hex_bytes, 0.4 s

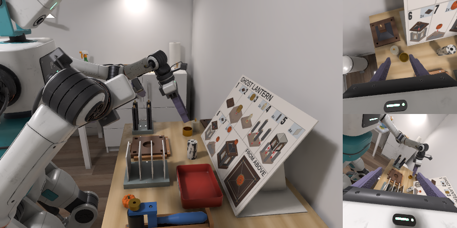R -138 202 525, -3 40 92, 89 -41 21, 128. L 56 386 877, 43 90 1, 1 0 -100, 68. Camera 469, 0 40 92, 100 0 0

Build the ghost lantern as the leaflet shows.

8008008008008008000008478AB8619828094DC784
